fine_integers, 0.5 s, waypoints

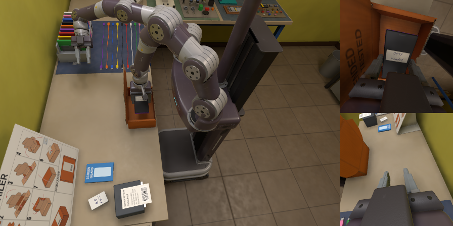R 581 -244 944, 1 79 -62, 100 0 1, 40. L 303 -36 861, -1 1 -100, -100 1 1, 72. Base. Camera 327 606 1709, -16 -54 -83, -99 14 10
58142,-24371,94389,-16834,-16842,-8222,3970,30278,-3592,86129,-22105,22321,125,7172,0,0,0

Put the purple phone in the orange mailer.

58179,-24429,94348,-16835,-16838,-8218,3970,30069,-3508,79079,-22099,22319,110,6700,-20,-4,0
